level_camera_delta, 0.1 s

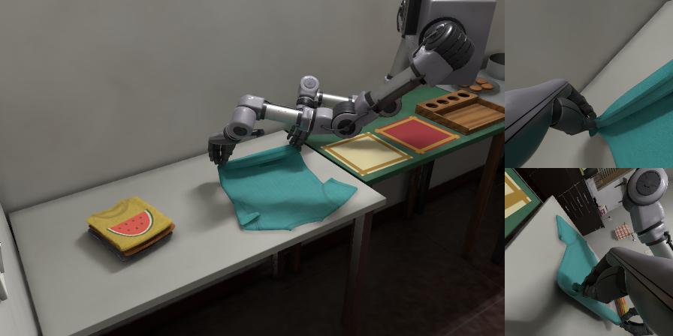R 149 820 1505, -42 87 -26, 20 -19 -96, 0, tips 12 43 125, 21 51 126, 5 53 127, -11 47 122, -28 48 110. L -116 821 1393, -18 98 -4, 50 5 -87, 0, tips 14 -42 125, 21 -56 127, 5 -52 127, -11 -47 122, -28 -49 109. Base. Camera 1703, -1 52 85, 100 2 0

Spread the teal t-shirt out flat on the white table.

R500516500t509541476i498476488m500486492r500500500l500500500 L500516500t507457475i498526488m500515492r500500500l500500500 B500500500
